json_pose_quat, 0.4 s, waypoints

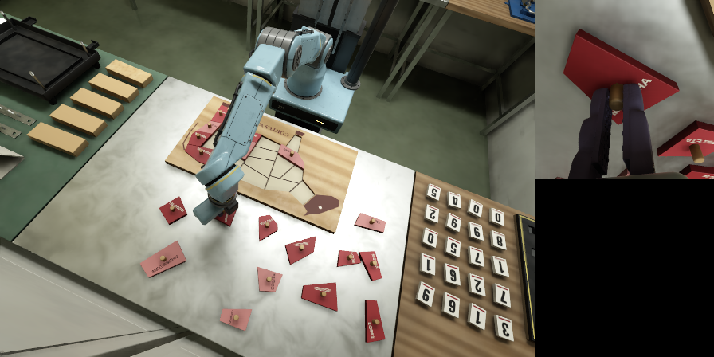R 736 -28 34, 0 0 -100, -92 39 0, 10. Base. Camera 960 121 697, -48 -10 -87, -38 92 10
{"arm": {"position": [0.736, -0.028, 0.034], "rotation": [0.001, 0.552, -0.834, 0.002], "gripper": 0.010}, "base": [0.000, 0.000, 0.000]}

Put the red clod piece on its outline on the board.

{"arm": {"position": [0.714, -0.018, 0.084], "rotation": [-0.001, 0.606, -0.796, 0.002], "gripper": 0.000}}
